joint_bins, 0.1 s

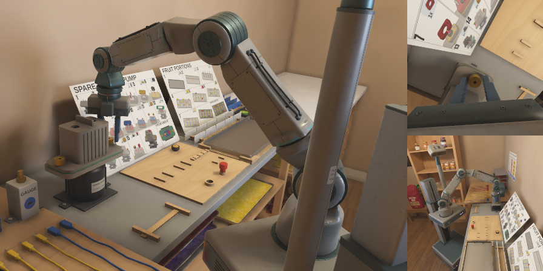R joints -51 37 -20 78 13 67 51, 527 363 153, 0 0 -100, -38 -92 0, 32. Torso joints 448. Base. Camera -482 594 563, 82 -44 -35, -44 -89 9

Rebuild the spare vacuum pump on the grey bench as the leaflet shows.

134 127 138 128 122 128 91 74 128 128 128 128
